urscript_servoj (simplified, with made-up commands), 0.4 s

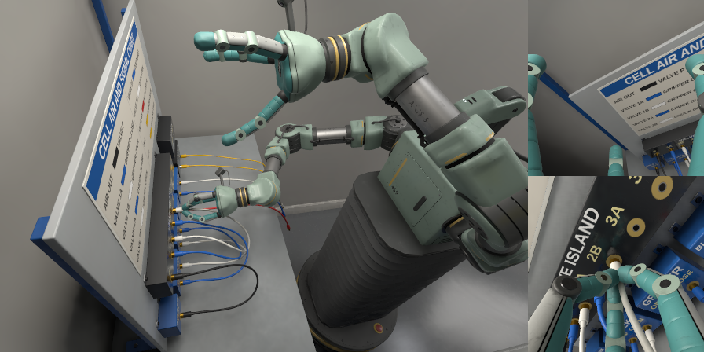R joints 74 24 -81 91 17 -78 -74, 749 -98 1063, 99 0 -13, -13 0 -99, 0, tips 0 -4 145, 8 5 146, -9 4 146. L joints 139 10 -95 66 -138 81 -51, 651 40 1537, 99 0 -17, 0 -100 0, 142, tips 0 82 147, 71 -41 147, -71 -41 147. Torso joints 359. Base. Camera 676 392 1732, -20 -64 -74, -97 21 8
right: servoj([1.2851, 0.4152, -1.4114, 1.5838, 0.2933, -1.3660, -1.2913])
right: rq_move(255)
right: set_thumb([0.000, -0.004, 0.145])
right: set_index([0.008, 0.005, 0.146])
right: set_middle([-0.009, 0.004, 0.146])
left: servoj([2.4216, 0.1789, -1.6651, 1.1474, -2.4142, 1.4145, -0.8981])
left: rq_move(0)
left: set_thumb([0.000, 0.082, 0.147])
left: set_index([0.071, -0.041, 0.147])
left: set_middle([-0.071, -0.041, 0.147])
set_torso([0.359])
set_base([0.000, 0.000, 0.0000])

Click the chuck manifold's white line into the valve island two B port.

right: servoj([1.2819, 0.4101, -1.4138, 1.5627, 0.2619, -1.3505, -1.2836])
right: rq_move(159)
right: set_thumb([0.000, 0.027, 0.118])
right: set_index([-0.033, -0.019, 0.100])
right: set_middle([0.033, -0.019, 0.100])
left: servoj([2.4177, 0.1774, -1.6651, 1.1418, -2.4138, 1.4112, -0.9000])
set_base([0.000, 0.000, -0.0001])
